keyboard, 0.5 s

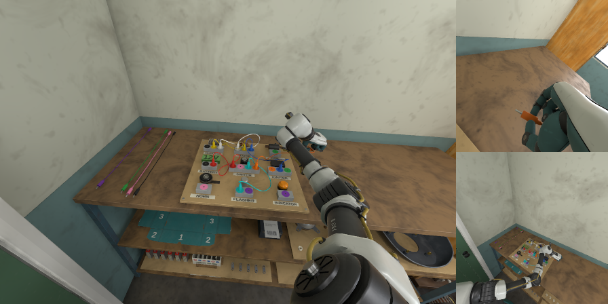R 407 466 656, 16 98 15, 95 -19 23, 1, tips 18 34 106, 18 57 108, 6 44 63, -10 42 56, -22 41 51. Base. Head -41 34. Camera 561, 2 60 80, 100 -4 0

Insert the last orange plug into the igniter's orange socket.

> a45 r21 s11 k11 q14 l8 x1
